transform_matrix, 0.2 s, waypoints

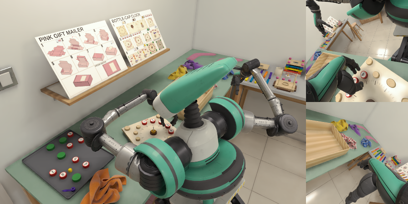R 223 -588 206, 1 2 -100, 65 -76 -1, 96, tips 15 -12 123, 21 106 124, 4 106 125, -13 107 122, -28 104 102. L 348 -139 103, -1 1 -100, 46 89 0, 32, tips 14 -22 124, 24 -71 126, 6 -68 124, -10 -42 57, -22 -41 52. Base. Camera -239 528 824, 61 -57 -55, -68 -73 1
right matrix: 0.759 0.650 0.010 0.223 0.650 -0.760 0.019 -0.588 0.020 -0.008 -1.000 0.206; gripper: 0.096; thumb: 0.015 -0.012 0.123; index: 0.021 0.106 0.124; middle: 0.004 0.106 0.125; ring: -0.013 0.107 0.122; little: -0.028 0.104 0.102
left matrix: -0.885 0.465 -0.006 0.348 0.465 0.885 0.008 -0.139 0.009 0.004 -1.000 0.103; gripper: 0.032; thumb: 0.014 -0.022 0.124; index: 0.024 -0.071 0.126; middle: 0.006 -0.068 0.124; ring: -0.010 -0.042 0.057; little: -0.022 -0.041 0.052
base: 0.000 0.000 0.000

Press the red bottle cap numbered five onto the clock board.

right matrix: 0.760 0.650 0.010 0.223 0.650 -0.760 0.018 -0.587 0.019 -0.007 -1.000 0.206
left matrix: -0.959 0.282 -0.008 0.366 0.282 0.959 0.007 -0.091 0.009 0.004 -1.000 0.121; gripper: 0.037; thumb: 0.015 -0.020 0.124; index: 0.024 -0.073 0.126; middle: 0.006 -0.072 0.125; ring: -0.010 -0.040 0.063; little: -0.021 -0.040 0.055
